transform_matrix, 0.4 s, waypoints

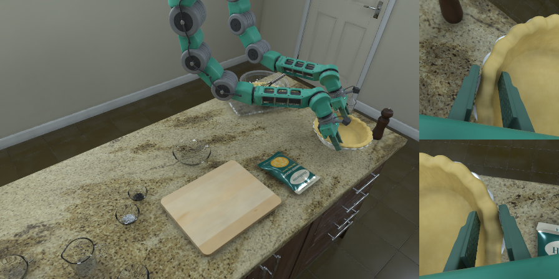R 668 -117 125, 60 0 -80, -1 -100 -1, 30. L 671 107 126, 60 -1 -80, 0 -100 1, 29. Base. Camera 594 -1268 994, -32 69 -65, 89 45 3
right matrix: 0.803 -0.007 0.596 0.668 -0.009 -1.000 0.000 -0.117 0.596 -0.005 -0.803 0.125; gripper: 0.030
left matrix: 0.802 -0.004 0.597 0.671 0.001 -1.000 -0.009 0.107 0.597 0.008 -0.802 0.126; gripper: 0.029
base: 0.000 0.000 0.000

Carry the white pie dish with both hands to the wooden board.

right matrix: 0.799 -0.009 0.601 0.670 -0.005 -1.000 -0.009 -0.117 0.601 0.004 -0.799 0.130; gripper: 0.000
left matrix: 0.798 -0.008 0.602 0.672 -0.004 -1.000 -0.008 0.103 0.602 0.004 -0.798 0.130; gripper: 0.000
base: -0.029 -0.041 -0.020
